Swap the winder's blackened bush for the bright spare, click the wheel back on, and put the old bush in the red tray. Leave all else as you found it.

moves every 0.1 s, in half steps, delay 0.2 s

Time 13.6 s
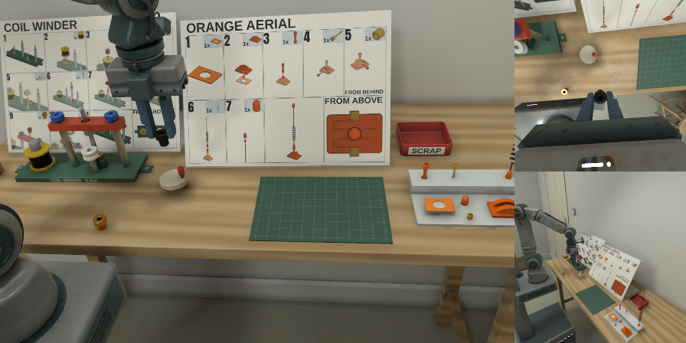C536 R454602415500600500599500488023e395507360

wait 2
R500502500
R500512500e499512502
R500526500e497528501
R500538500e498540499
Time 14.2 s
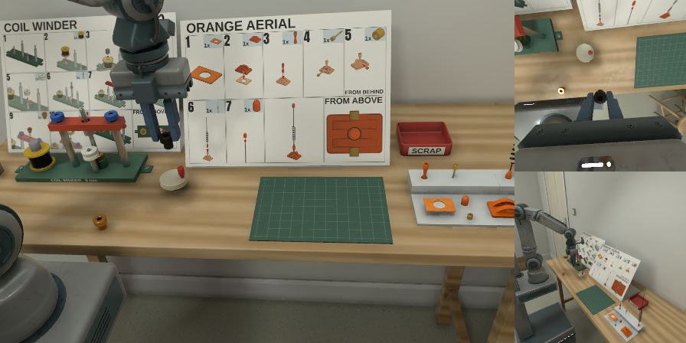C536 R454603415500600500599500488023e395508361

R500548500e502542501
R500554500e502542504
R499548502e502542501
R500540500e500542500
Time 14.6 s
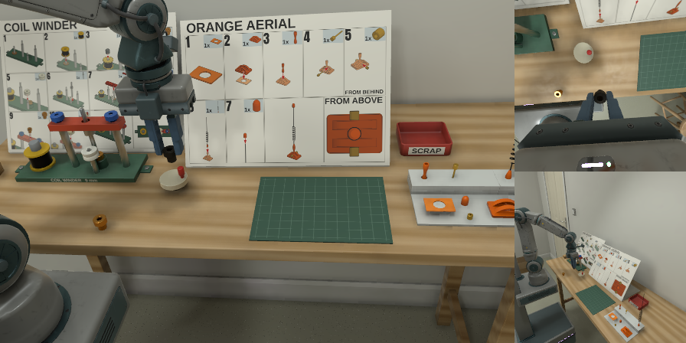C536 R454612415500600500599500488023e395517361

R500538500e498540499
R500538500e500540500
R500538500e500540500
R500540500e500540500
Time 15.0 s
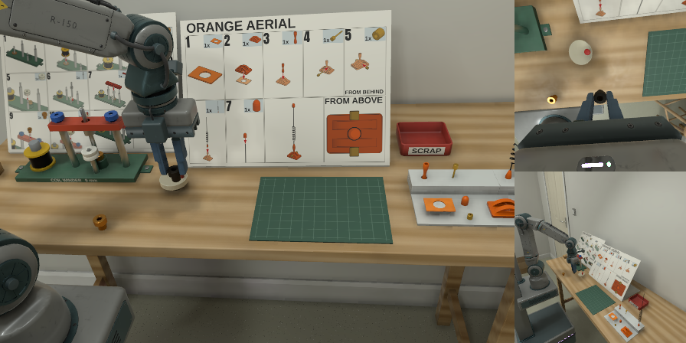C536 R454621415500600500599500488023e395526361

R500538500e500540500
R500538500e500540500
R500538500e500540500
R500536500e499540497
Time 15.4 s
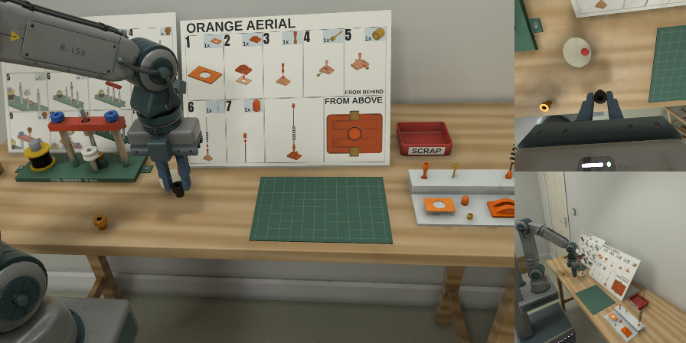C536 R454630415500600500599500488023e395535361

R500528500e497540493
Re498526496
R500502500
hold
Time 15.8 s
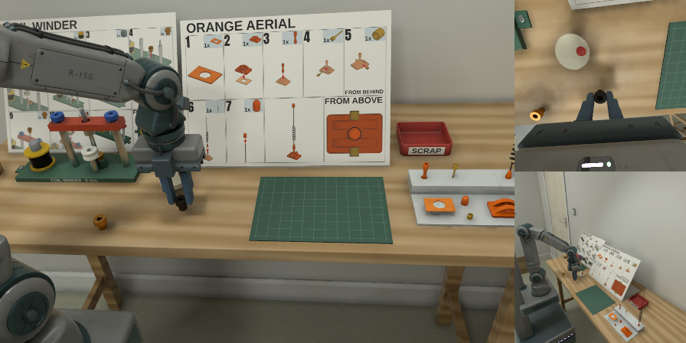C536 R454637415500600500599500488023e395542360

hold
hold
R500508500
R500516500
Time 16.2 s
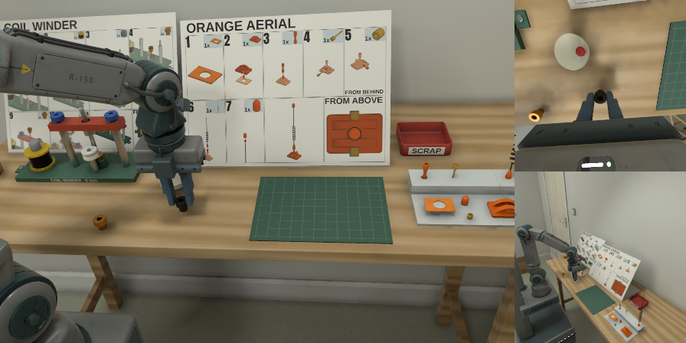C536 R454637415500600500599500488023e395542360

R499516497
R501510498
R500506500
hold
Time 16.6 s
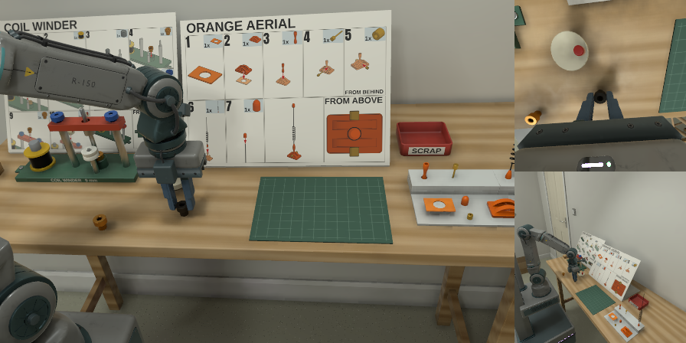C536 R454640415500600500599500488023e395542362

hold
R500500500
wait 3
R500500500500500500523
hold
hold
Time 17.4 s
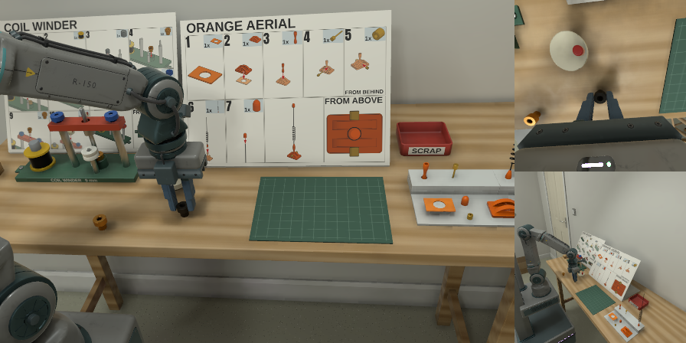C536 R454640415500600500599500488043e396542362

hold
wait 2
Re493500507
hold
Re492500509
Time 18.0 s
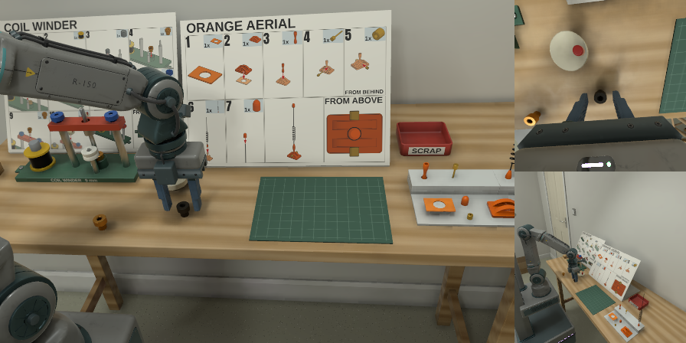C536 R454640415500600500599500488046e395542362

hold
Re494500510
hold
Re492500509
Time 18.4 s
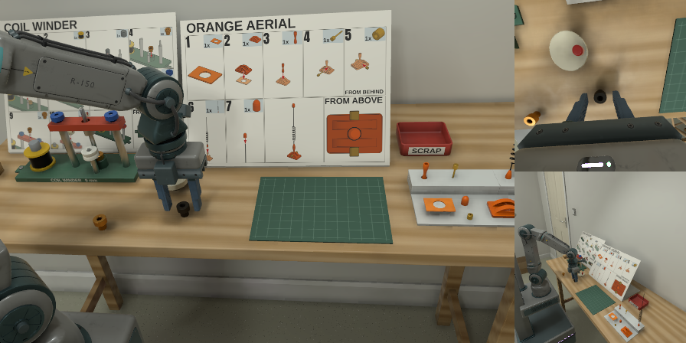C536 R454640415500600500599500488046e394542364

hold
Re492500509
hold
Re494500510
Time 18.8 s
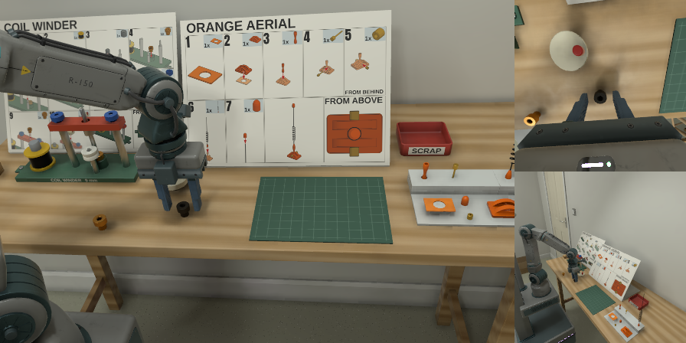C536 R454640415500600500599500488046e392542366

hold
Re492500512
R498494499
R494478498
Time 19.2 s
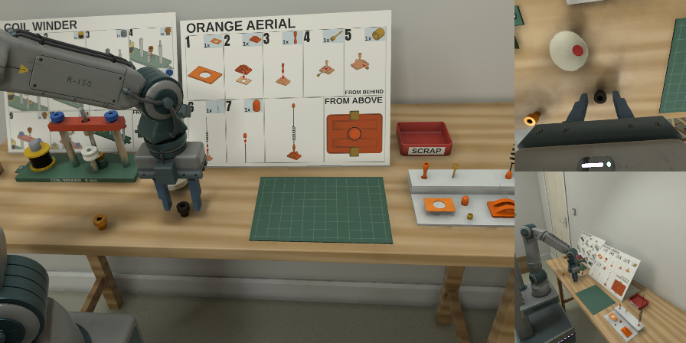C536 R454640415500600500599500488046e391542368

R479468499
R449468494e431508493
R420476487
R399484483
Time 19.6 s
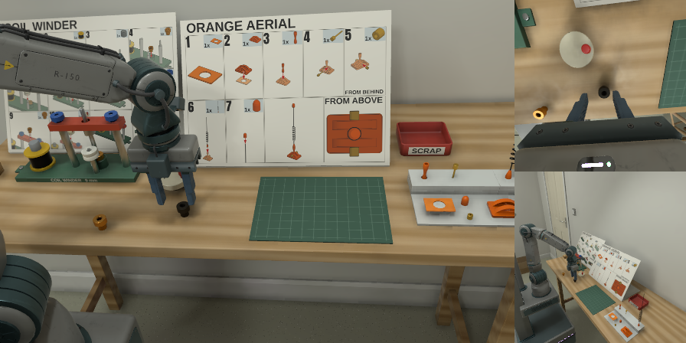C536 R449634414500600500599500488046e382543367

R392492483
R392498483e391538466
R405504484e401542477
R431510489e428534490
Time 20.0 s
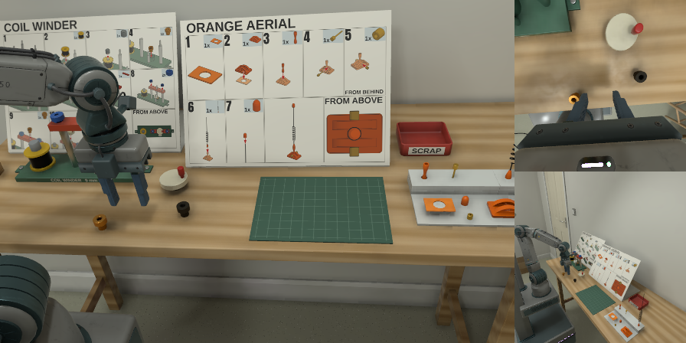C536 R427632410501600500599499488046e357549361

R459516493e458522499
R483516496e483508504
R496512500e500500504
Re503498502
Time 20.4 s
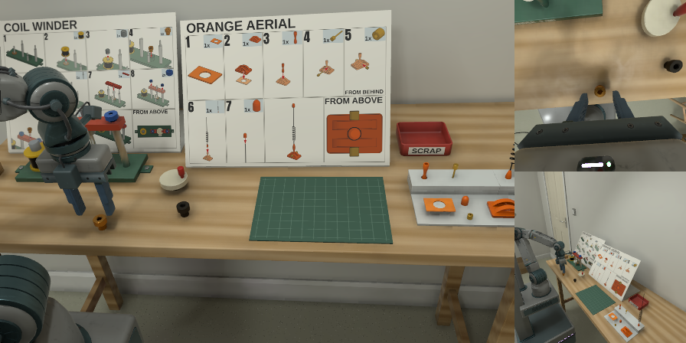C536 R416635409501600500599499488046e346555359

hold
R502500501
hold
R502504501
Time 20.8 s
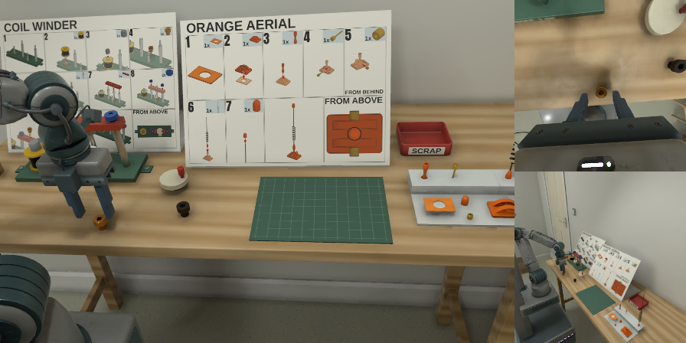C536 R416636409500600500599500488046e347554360

R503514502
R503522502
R502520501
R500512500
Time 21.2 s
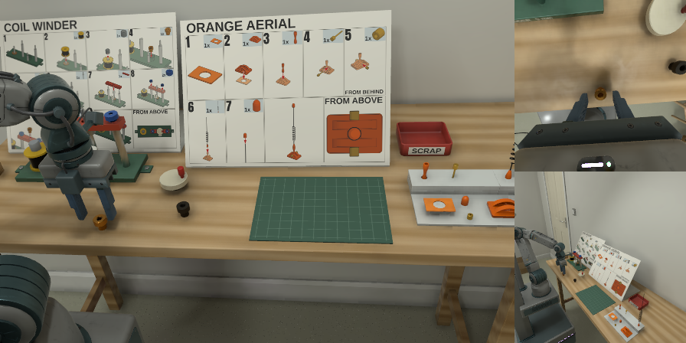C536 R417638409500600500599500488046e348553360

hold
hold
R500500500500500500460
R500500500500500500460
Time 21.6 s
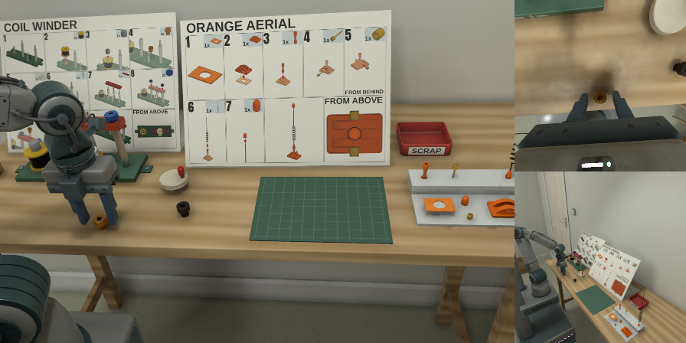C536 R417640409500600500599500488046e349553360

R500500500500500500472
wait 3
R502498501
R502490501e499492502
R500476500e499478502
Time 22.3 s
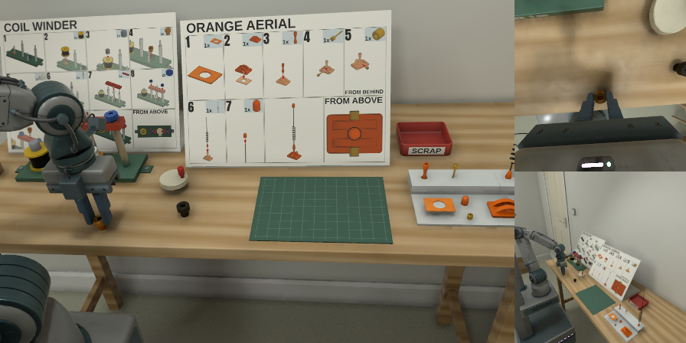C536 R417640409500600500599500488022e349553360

R500464500e499464502
R500454500e498458499
R500448500e497458498
R498450499e498458499
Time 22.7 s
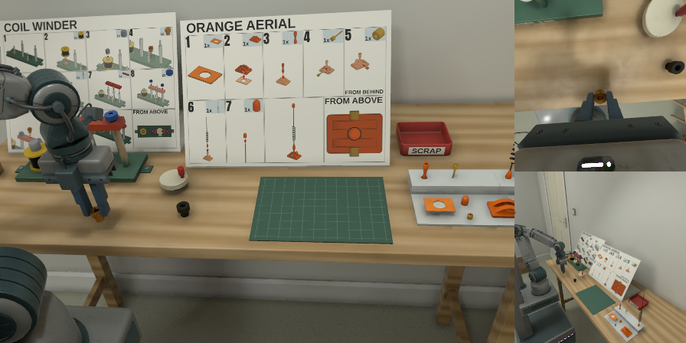C536 R417632409500600500599500488022e348546361

R500456500e500456500
R500456500e502456501
R500458500e502456501
R500458500e500456500
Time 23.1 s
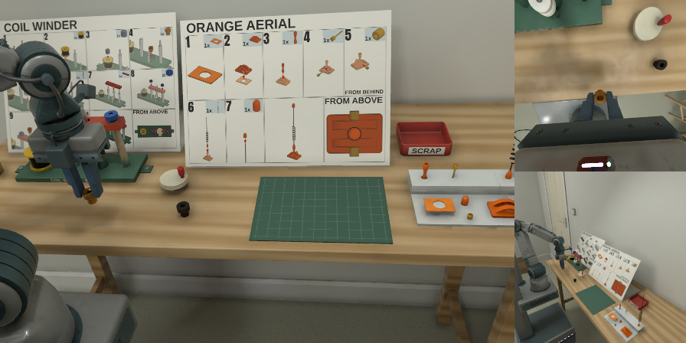C536 R417622409500600500599500488022e348537360

R500456500e500456500
R500456500e500456500
R500456500e501456498
R500458500e502456501
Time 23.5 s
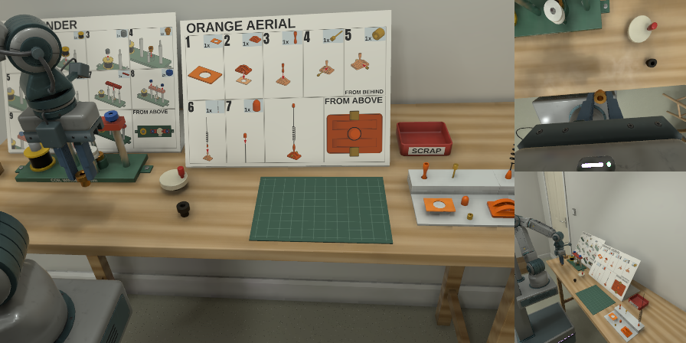C536 R417612409500600500599500488022e348527360

R500466500e503454502
R500480500e505466503
hold
hold
